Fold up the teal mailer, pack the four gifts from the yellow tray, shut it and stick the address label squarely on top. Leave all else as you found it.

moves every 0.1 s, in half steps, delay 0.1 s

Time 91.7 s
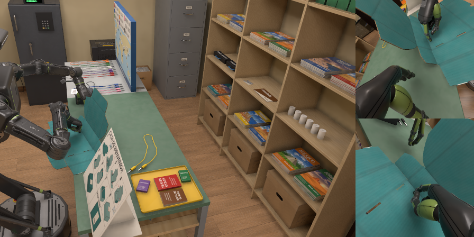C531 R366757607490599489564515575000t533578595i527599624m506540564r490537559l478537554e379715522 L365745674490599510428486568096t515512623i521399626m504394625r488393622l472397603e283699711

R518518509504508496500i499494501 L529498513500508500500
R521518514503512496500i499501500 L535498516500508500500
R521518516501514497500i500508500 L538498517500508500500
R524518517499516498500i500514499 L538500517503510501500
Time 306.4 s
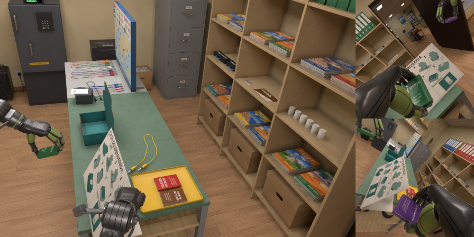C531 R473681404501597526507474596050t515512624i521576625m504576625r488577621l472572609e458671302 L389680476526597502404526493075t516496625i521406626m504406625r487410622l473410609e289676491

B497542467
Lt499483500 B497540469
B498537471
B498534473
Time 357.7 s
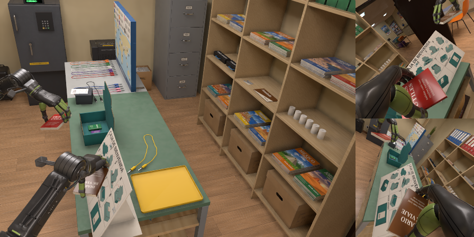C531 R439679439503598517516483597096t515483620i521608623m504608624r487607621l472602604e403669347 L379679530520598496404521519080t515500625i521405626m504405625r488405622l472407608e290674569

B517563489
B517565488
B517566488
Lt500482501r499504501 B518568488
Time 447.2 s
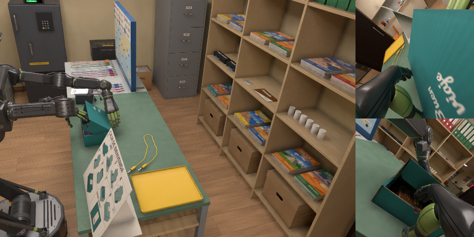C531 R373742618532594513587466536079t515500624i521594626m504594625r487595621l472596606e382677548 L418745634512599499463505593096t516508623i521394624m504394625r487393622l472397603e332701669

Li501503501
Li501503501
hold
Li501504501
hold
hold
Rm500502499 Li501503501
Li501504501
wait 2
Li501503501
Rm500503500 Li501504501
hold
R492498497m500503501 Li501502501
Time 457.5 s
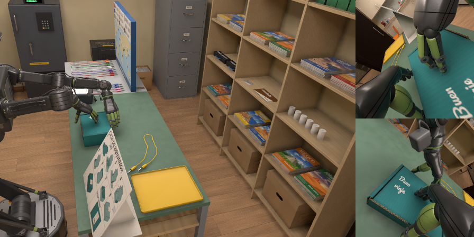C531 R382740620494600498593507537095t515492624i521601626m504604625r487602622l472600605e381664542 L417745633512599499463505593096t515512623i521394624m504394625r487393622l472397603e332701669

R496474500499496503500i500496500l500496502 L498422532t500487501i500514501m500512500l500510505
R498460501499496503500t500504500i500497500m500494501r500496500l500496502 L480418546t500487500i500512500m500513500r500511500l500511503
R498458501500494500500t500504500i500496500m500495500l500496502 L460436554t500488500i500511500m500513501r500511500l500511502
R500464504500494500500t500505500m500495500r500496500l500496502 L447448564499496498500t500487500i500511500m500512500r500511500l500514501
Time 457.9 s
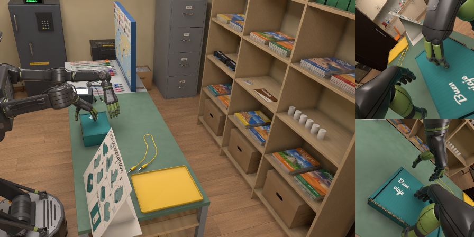C531 R383735621492600497592508539082t515499625i521596626m504596626r487596622l472594607e381660541 L415732641512599499463505593071t515497624i521411625m504410625r488408622l473411609e331696674

R500470504500492500500t500504500i500497500m500496500r500496500l500496501 L437456571496492497500t500487500i500512500m500512500r500511500l500512500e441498574
R503478505502490499500t500504500i500497500m500495500r500496500l500495501 L431470577496488496500t500489500i500512500m500512500r500512500l500511500e423504579
R503482505502490499500t500504500i500497500m500495500r500496500l500494500 L428478576494484492500t500490500i500511500m500512500r500512500l500504500e412510575
R504484504502490499500t500504500i500497500m500495500r500496500l500494500 L429484573492480493500t500492500i500506500m500505500r500505500l500503500
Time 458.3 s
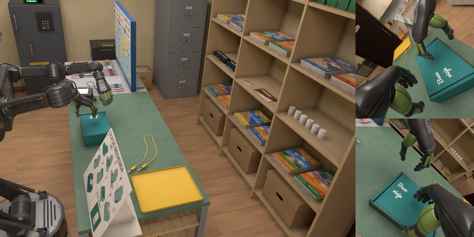C531 R383730622493600497589508544073t515503625i521592626m504591626r488592622l472589609e380658539 L404724655515599498458508591045t515483624i521424626m504423625r488421622l473425609e318695690

R504486503501490497500t500504500i500497500m500495500r500496500l500495500 L433488567492480493500t500498500i500504500m500504500r500505500
R504488503501488497500t500504500i500497500m500495500r500496500l500495500 L442492558494482492500i500501500m499500500
R504490503502488499500t500504500i500497500m500495500r500496500l500495500 L447494551495484494500t500496499i500504499m500503499
R504490503502490499500t500504500i500497500m500495500r500496500l500495500 L449494550495484494500t500498500i501500500m500501500
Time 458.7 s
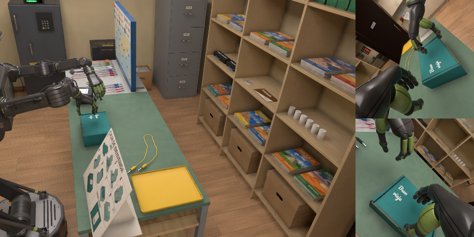C531 R384727623494600497585506553062t515509625i521588626m504584626r488587622l473580609e380657538 L389722671523597496446517582032t515478624i521431626m504430625r488429622l473428609e297698703

R504492503502490499500t500504500i500497500m500495500r500495500l500495500 L447494551494484492500t500494499i500503499m500502500
R502490504502490499500t500504500i500496500m500495500r500495500l500495500 L444494553494482492500t500501500i500498500m500499500
R502490504500488500500t500504500m500495500r500495500l500495500 L441494556494480492500i500499500
R504490503500488500500t500504500i500496500m500494500r500495500l500495500 L440494559491480491500t500502501e410478516
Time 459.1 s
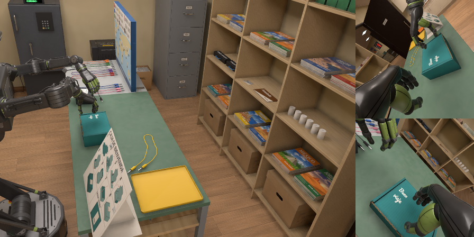C531 R385725625495600497580506559053t515513624i521584626m504578626r488581622l472574609e380657537 L377721683529595494436524573028t515474624i521432625m504431625r488430622l473428609e280698708

R504492504502488499500t500504500i500496500m500495500r500495500l500495500 L437496563491478491500
R504492504501488497500t500504500i500496500m500494500r500495500l500495500 L434498564493476490500
R504490504501486497500t500504500i500495500m500494500r500494500l500495500 L432496565493476490500
R504490504502486499500t500505500i500495500m500494500r500494500l500495500 L429496569492476488500
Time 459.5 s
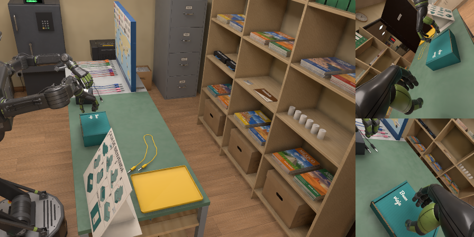C531 R386724626496600497575505566042t515518625i521579626m504571626r488575622l472568609e381657536 L364720697537593494427533560030t515476625i521431625m504430625r488430622l473428609e258692711

R504492504502486499500t500505500i500494500m500494500r500494500l500495500e499496498 L427498570490476489500
R504492504502486499500t500505500i500494500m500494500r500494500l500495500 L427498572490474489500
R504490504502486499500t500505500i500494500m500494500r500494500l500495500 L428498571492474488500
R504492503502488499500t500505500i500494500m500494500r500494500l500495500 L442498558493478490500e454462480
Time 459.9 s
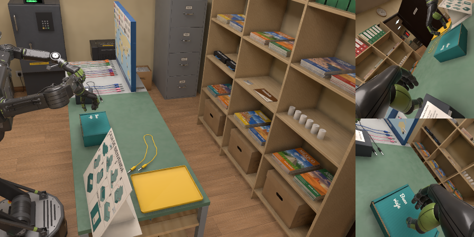C531 R387722628497600498567504574029t515523625i521572626m504563626r488567622l472562609e380657535 L348720713546589496421543543030t515476625i521431625m504430625r488430622l473428609e239676708

R503494501502492499500t500505500i500493500m500494500r500494500l500495500 L458496541494484492500e463500485
R501496502502494499500t500505500i500493500m500494500r500494500l500495500 L466496530495488494500e470516488
R501496502502494499500t500506500i500493500m500494500r500494500l500495500 L466500530496488496500e472520489
R503492501502492499500t500506500i500493500m500494500r500494500 L462498535496486496500e466524486
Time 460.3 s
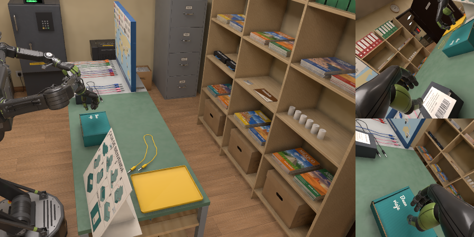C531 R388721629498600499562503578015t515529625i521564626m504556626r488560622l472555609e381657534 L339720723552585498419550531030t515476625i521431625m504430625r488430622l473428609e231672704

R503492501500490500500t500506500i500493500r500494499 L453498544495484494500e462528483
R501492502501490497500t500506500i500493500r500494499 L444498550494480492500e461532479
R502492504501488497500t500506499i500493499 L436498559492478488500e460536473
R504492504502486499500t500506499i500494499 L428498567492474488500e462542472
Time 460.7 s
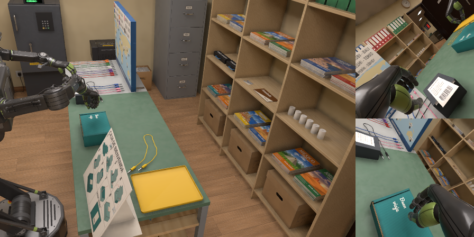C531 R389720630499600499556501583002t515536625i521555626m504551626r488552621l472553609e381658534 L329720734556583501419555518030t515476625i521431625m504430625r488430622l473428609e223677700

R505490506502486499500t500505500 L427496572491472487500e467538474
R504494504502486499500t500504500 L427500572489472487500e475544477
R505490506502486499500t500502499i500498499m500499499 L427496572492474488500e479548475
R504492504502486499500t501512495i500492497m500496498 L427498570492474488500e487554479
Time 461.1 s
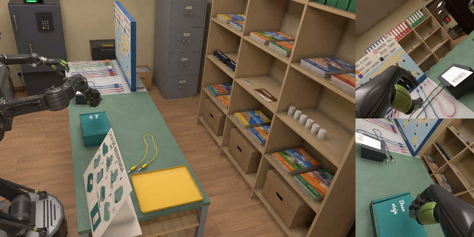C531 R390719632500600500547500588000t515541625i521552626m504551626r488551621l472553609e381658533 L313720750564577508423564497030t515476625i521431625m504430625r488430622l473428609e215686694

R502492504502490499500t501508497i500493498m500497499 L450498547494482492500e496540487
Rt500503499i500496499m500499500 Le500514496
Ri499497499 L497496499
R500500496
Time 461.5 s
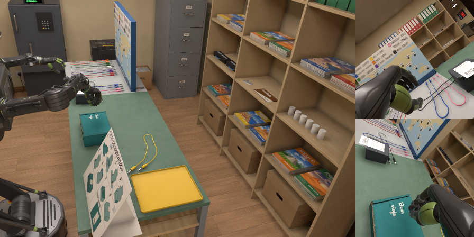C531 R390718633500600501542500591000t515541624i522551626m504549625r488551621l472553609e381659533 L305720759566574511427567487030t515476625i521431625m504430625r488430622l473428609e214694691

hold
hold
R498496496
R497496495 L500494496
hold
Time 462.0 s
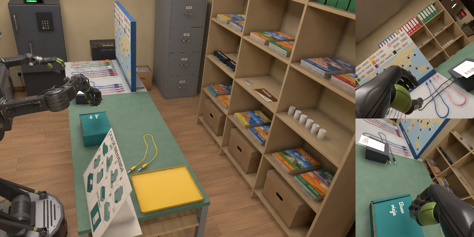C531 R391718632500600501542500591000t515541624i521551626m504549625r488551621l472553609e381659533 L305720759566574512427567487030t515476625i521431625m504430625r488430622l473428609e214694691

R498498496 L500496496
hold
hold
B500498500
B500488500
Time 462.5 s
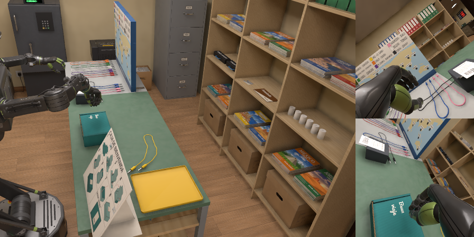C531 R390718632500600501542500591000t515541624i521551626m504549625r488551621l472553609e381659533 L305720758566574512427567487030t515476625i521431625m504430625r488430622l473428609e213694691

B499473500
R503498487500500500500 B499458500
B499448500
B499443500
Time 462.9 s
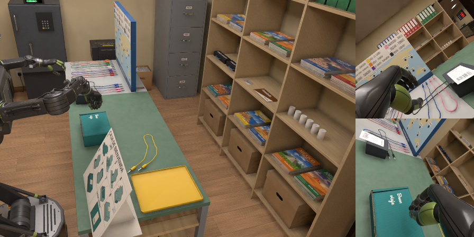C531 R394718620500600500542500591000t515541624i521551626m504549625r488551621l472553609e385659522 L309720746566574512427567487030t515476625i521431625m504430625r488430622l473428609e216694681

B499444500
B499451500
B499462500
B499477500
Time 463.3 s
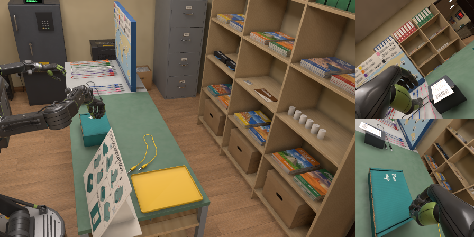C531 R403718597500600500542500591000t515541624i521551626m504549625r488551621l472553609e393659501 L318719723566574512427567487030t515476625i521431625m504430625r488430622l473428609e225694659

hold
hold
hold
hold
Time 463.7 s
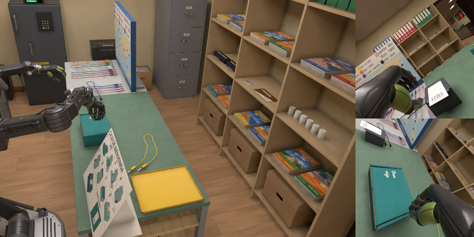C531 R403718595500600500542500591000t515541624i521551626m504549625r488551621l472553609e394659496 L318720721566574512427567487030t515476625i521431625m504430625r488430622l473428609e227694653

hold
Rt500503499
hold
hold
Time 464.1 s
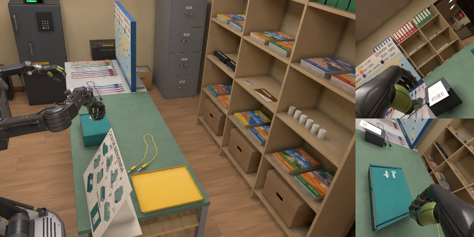C531 R404718594500600500542500591000t515541624i521551626m504549625r488551621l472553609e394659496 L318719721566574512427567487030t515476625i521431625m504430625r488430622l473428609e226694653

hold
hold
hold
L500498496501500502500
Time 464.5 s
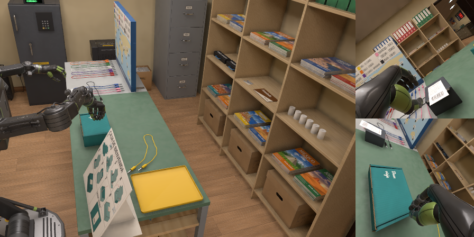C531 R404718595500600500542500591000t515541624i521551626m504549625r488551621l472553609e394659496 L318720721566574512427567487030t515476625i521431625m504430625r488430622l473428609e227694653

L499502498501498506500
L499506503501496511500
L499510507501494515500
L500514509501494520500e507482510
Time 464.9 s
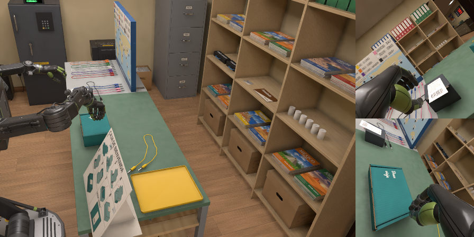C531 R404718595500600500542500591000t515541624i521551626m504549625r488551621l472553609e394659496 L318721721562577513424564486030t515476625i521431625m504430625r488430622l473428609e227692654

L501516511503492523500e507478510
L503516514504490527500e512474514
L504518518507488528500e515468517
L510516520512488528500e517470516
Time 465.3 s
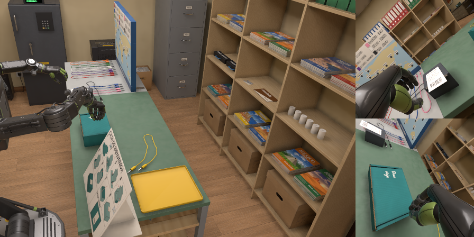C531 R404718595500600500542500591000t515541624i521551626m504549625r488551621l472553609e394659496 L318726725545587518414548481030t515476625i521431625m504430625r488430622l473428609e228687656

Rt501504499 L514516520513488527500
L523512520516488523500
L532512515519490520500
L544510507521494514500
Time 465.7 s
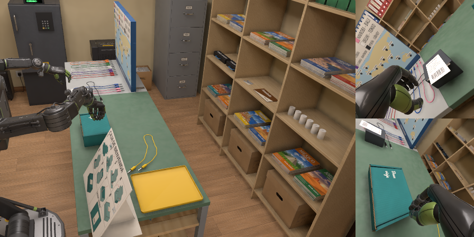C531 R404718595500600500542500591000t515541624i521551626m504549625r488551621l472553609e394659496 L322730731526592531408533477030t515476625i521431625m504430625r488430622l473428609e233680660

Rt500503499 L552510501521498507500
L557512494521502501500
Re498500501 L556516488519504493500e536488518
L547518483514504484500e530490514
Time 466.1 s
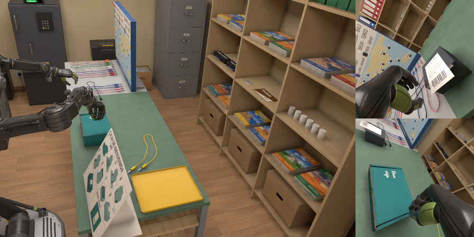C531 R404718595500600500542500591000t515541624i521551626m504549625r488551621l472553609e394659496 L331733732521588543407532480030t515476625i521431625m504430625r488430622l473428609e240676665

Re498498505 L532520479508504476500e523494511
Re499498503 L512514483503504470500e514494506
Rt501504499 L492510484497506468500e507488501
L476504483495508467500
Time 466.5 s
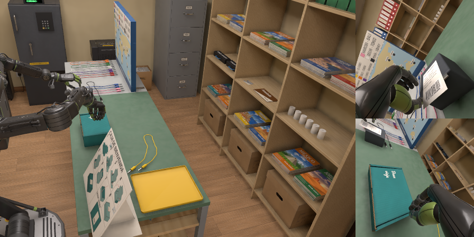C531 R404718595500600500542500591000t515541624i521551626m504549625r488551621l472553609e394658496 L339737729539579547415550486029t514475624i521431625m504430625r488430622l473428609e245674667

L465498484491508469500
L459494485489510470500t504505500
Rt500503499 L455488482488510472500t505506501e502484499
L455484478490512476500t506507501e501480497
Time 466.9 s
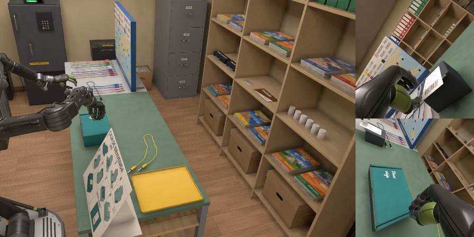C531 R404718595500600500542500591000t515541624i521551626m504549625r488551621l472553609e394658496 L334737727557571541426566488026t511471624i521431625m504430625r488430622l473428609e244672666

L455480478489512479500t502503500e502484499
L459480476488514481500t499500500e502488499
L462480477490514485500t498498500e503492501
L466482477491514487500e502492499
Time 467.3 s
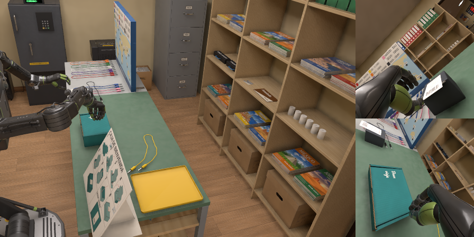C531 R404718595500600500542500591000t515541624i521551626m504549625r488551621l472553609e394658496 L325733722572563529437577489031t516477624i521431625m504430625r488430622l473428609e244668666

L471482477492512488500e505492502
L474484479494510492500
Rt501504499 L481488485493508495500
L487490488496508496500
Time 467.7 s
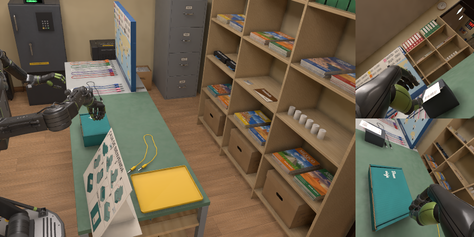C531 R404718595500600500542500591000t515541624i521551626m504549625r488551621l472553609e394658496 L319730717579559519442581490030t515475624i521431625m504430625r488430622l473428609e245665666

L491494491
hold
Rt500503499
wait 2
L525532501501500488500
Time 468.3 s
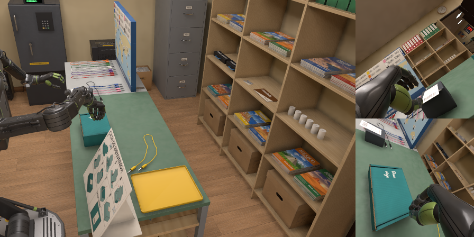C531 R404718595500600500542500591000t515541624i521551626m504549625r488551621l472553609e394658496 L317729715581557515443582490030t515475624i521431625m504430625r488430622l473428609e245665666

L549564505502500481500
L556564505503498483500
L550540506501498488500
L547518504
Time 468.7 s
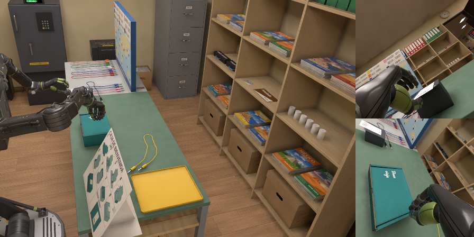C531 R404718595500600500542500591000t515541624i521551626m504549625r488551621l472553609e394659496 L324738716585550515451586491030t515475624i521431625m504430625r488430622l473428609e251679670

L539506503
Rt501504499 L522498500
hold
hold
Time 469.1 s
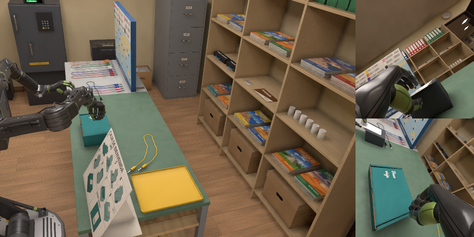C531 R404718595500600500542500591000t515541624i521551626m504549625r488551621l472553609e394658496 L334742718587547515454588491030t515475624i521431625m504430625r488430622l473428609e255685671

Rt501503499 L497498499502500499500
hold
hold
Lt500495500i500504500m500504500r500506500l500505500
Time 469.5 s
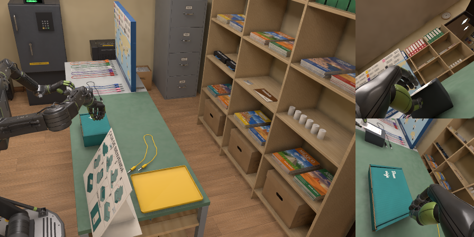C531 R404718595500600500542500591000t515541624i521551626m504549625r488551621l472553609e394658496 L334742718587547515454588491030t515475624i521431625m504430625r488430622l473428609e255685671

Rt500503499
Lt500495500i500504500m500504500r500506500l500505500
Lt500496500i500504500m500504500r500506500l500505500
Lt500496500i500504500m500504500r500506500l500505500
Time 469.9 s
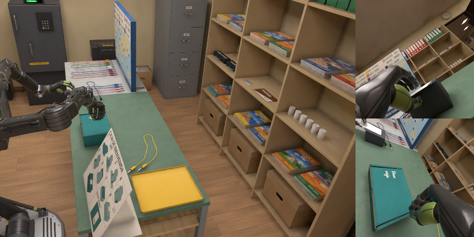C531 R404718595500600500542500591000t515541624i521551626m504549625r488551621l472553609e394658496 L334742718587547516454588491021t515471624i521435625m504434625r488435622l473433609e255685671

Lt500496500i500504500m500504500r500506499l500505500
Lt500496500i500504500m500504500r500506499l500505500
Lt500496500i500504500m500504500r500506500l500505500
Lt500496500i500505500m500504500l500506500
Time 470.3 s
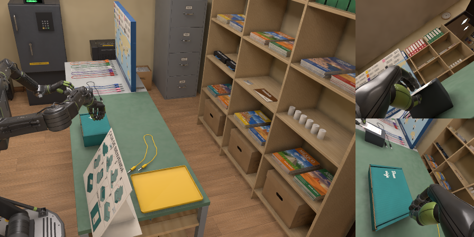C531 R404718595500600500542500591000t515541624i521551626m504549625r488551621l472553609e394658496 L334742718587547516454588491012t515466624i521439625m504439625r488443621l472439609e255685671

Lt500495500i500505500m500504500r500505500l500506500
Rt501504499 Lt500495500i500505500m500504500l500505500
Lt500495500i500505500m500504500r500501500
Lt500500499i500505500m500504501
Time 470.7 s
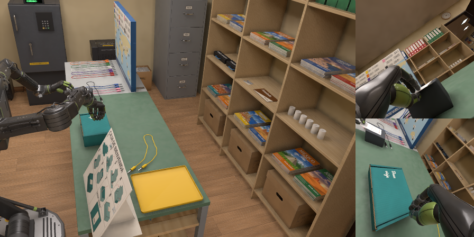C531 R404718595500600500542500591000t515541624i521551626m504549625r488551621l472553609e394658496 L334742718587547516454588491002t515462625i521445626m504444625r487447622l472446609e255685671

Lt500500499i500500499m500505500
Rt500503499i500497499 Lt500493498i499503498m500500499r500502499l500502500
Lt501486496i499505497m500500498
Lt502481494i499507498m500502498r500503499
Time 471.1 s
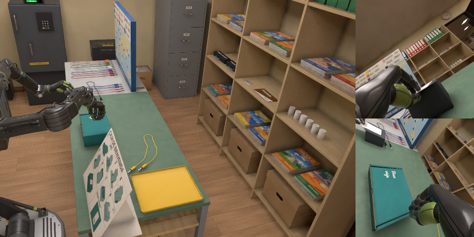C531 R404718595500600500542500591000t515541624i521551626m504549625r488551621l472553609e394658496 L334742718587546516454589491001t515463625i521447625m504446626r487448622l472448609e255685671

L501498497i499509497m500504498
Rt501504499 Lt501485495r501504498
Lt501486495r501505498
hold
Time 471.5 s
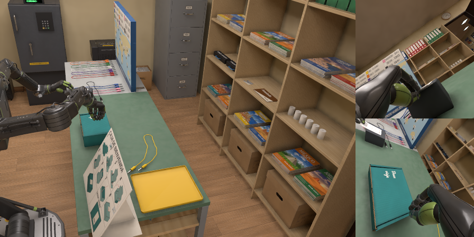C531 R404718595500600500542500591000t515541624i521551626m504549625r488551621l472553609e394658496 L334741718587546516455589492000t515459624i521446626m504445625r487447622l472449609e255685671

Lr501504498
hold
L501496497
L501482497
Rt500503499 L501462497
L499446498
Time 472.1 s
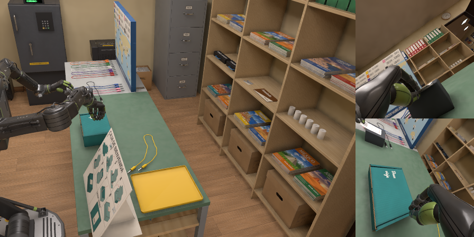C531 R404718595500600500542500591000t515541624i521551626m504549625r488551621l472553609e394659496 L334741718587546516454589492000t515459624i520447625m504446625r487448622l472449609e254684670

L496438496
R499496494 L489434496t502488496m500504498r500499501
Rt501503499 L486432494501500497500
L479432479501498493500
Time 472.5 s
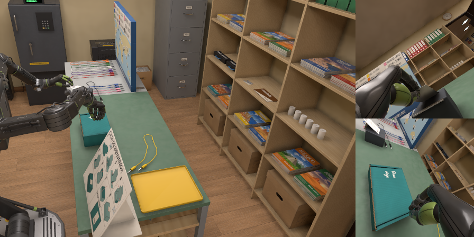C531 R404718595500600500542500591000t515541624i521551626m504549625r488551621l472553609e394658496 L334730718587547516454588491000t514457624i520447625m504446625r488451620l472449609e249675669

L478434460502498490500
L501452435502498490500
L528474417501498493500
L537488421502496495500
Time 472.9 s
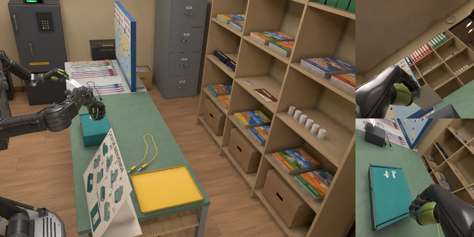C531 R404718594500600500542500591000t515541624i521551626m504549625r488551621l472553609e394658496 L331716710589542518459591492000t515457624i520447625m504446625r488450621l472449609e243664665

L533492437
L531496442501498497500
R498498496 L533496441501498497500
L537496435501498497500
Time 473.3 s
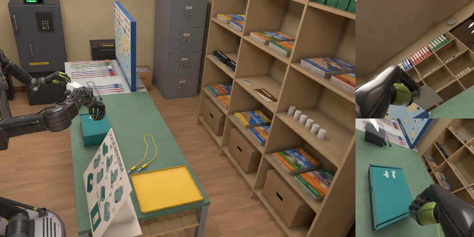C531 R404718594500600500542500591000t515541624i521551626m504549625r488551621l472553609e394659496 L339714695590539520462592491000t515457624i520447625m504446625r488450621l472449609e242663664

L540496428501498497500
L545496424501498497500
L546498421501496497500
L550498417501496497500
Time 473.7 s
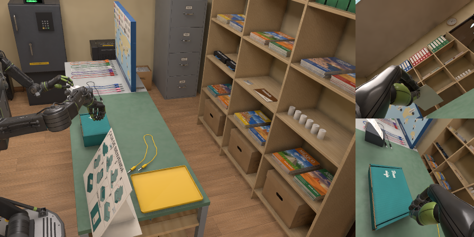C531 R404718594500600500542500591000t515541624i521551626m504549625r488551621l472553609e394659495 L346714683590538522464593491000t515457624i520447625m504446625r488450621l472449609e243666665

L551498414501496497500
L554500411501496497500
R500498496 L556500410501496497500
L557498409501496497500
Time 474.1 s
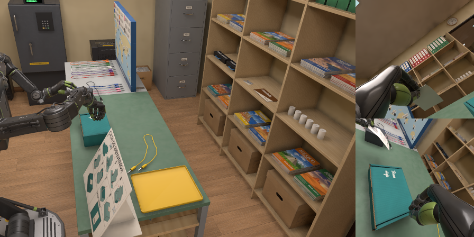C531 R404718594500600500542500591000t515541624i521551626m504549625r488551621l472553609e394658495 L359714663590536525466593490000t515457624i520447625m504446625r488450621l472449609e250676669

L556498407501496497500
L556500407501496497500
L555500408503494496500e592590497
L555500408e600584486
